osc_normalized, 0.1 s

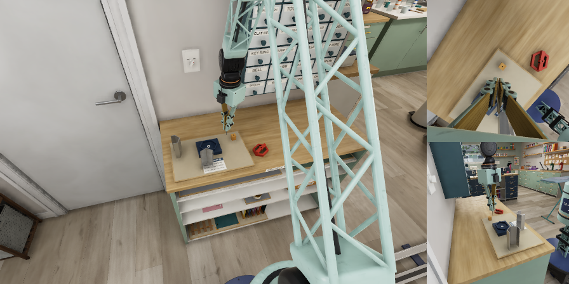R 771 -65 127, 0 0 -100, -87 -50 0, 2. Camera 58 190 793, 67 -17 -72, -25 -97 0

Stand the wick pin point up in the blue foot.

[-0.044, 0.158, 0.004, 0.000, 0.000, 0.000, 1.00]
